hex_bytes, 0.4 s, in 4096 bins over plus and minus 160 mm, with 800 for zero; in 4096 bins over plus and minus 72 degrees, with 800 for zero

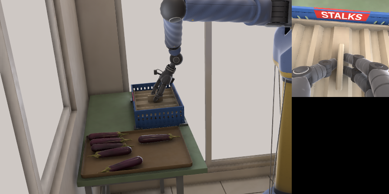R 1 818 1968, -51 86 -3, -8 -1 100, 8, tips 0 -17 176, 15 14 178, -15 14 177. Base. Camera 1765, -3 38 92, 100 7 0

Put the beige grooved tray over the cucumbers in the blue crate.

7FB8027FF7FE7FB7FFDF680079080A80086B80980087180E800800800
